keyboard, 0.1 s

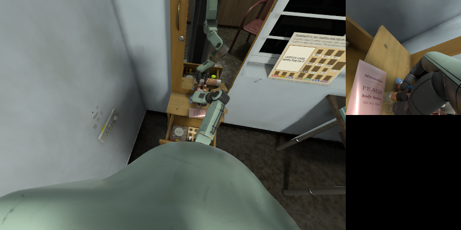R 184 803 574, 20 92 33, -85 0 52, 16, tips 19 31 149, 21 80 150, 8 52 90, -14 48 80. Base. Camera 1005, 0 86 51, 100 0 0

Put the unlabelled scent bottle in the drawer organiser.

> x6 thumb 0 3 0 index 0 -4 0
